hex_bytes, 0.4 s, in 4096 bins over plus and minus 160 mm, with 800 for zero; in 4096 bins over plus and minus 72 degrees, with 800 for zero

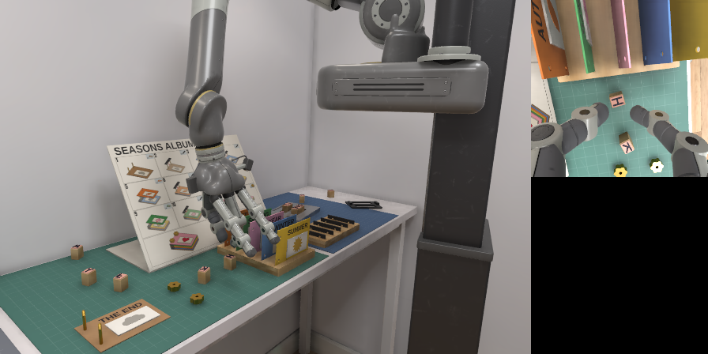R -79 295 784, 18 98 7, 64 -6 -77, 25, tips 0 -25 175, 30 125 157, 0 23 178, -30 125 157. Base. Camera 1176, 0 20 98, 100 -1 0

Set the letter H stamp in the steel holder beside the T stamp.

7FA804893816802793D5A800800800800800800800800800800800800800800800
